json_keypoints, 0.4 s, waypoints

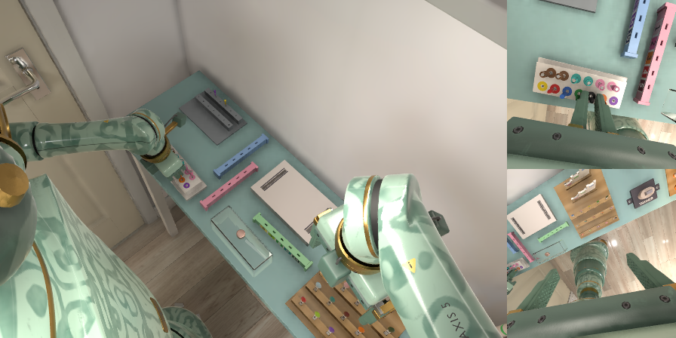R 397 -107 367, 0 0 -100, 0 -100 0, 110. L 294 348 51, 21 3 -98, 19 -98 1, 12. Base. Camera 211 -181 932, 25 43 -87, 88 -48 1
{"right": {"points": [397.8, -106.8, 487.4, 397.4, -41.8, 367.4, 397.4, -171.8, 367.4]}, "left": {"points": [268.8, 344.4, 168.3, 296.6, 332.4, 51.1, 290.6, 363.8, 50.8]}, "base": [0.0, 0.0, 0.000]}

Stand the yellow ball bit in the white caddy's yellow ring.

{"right": {"points": [398.0, -106.6, 487.5, 397.6, -41.7, 367.5, 397.6, -171.7, 367.6]}, "left": {"points": [268.3, 344.4, 185.7, 296.2, 332.3, 68.5, 290.2, 363.8, 68.2]}}
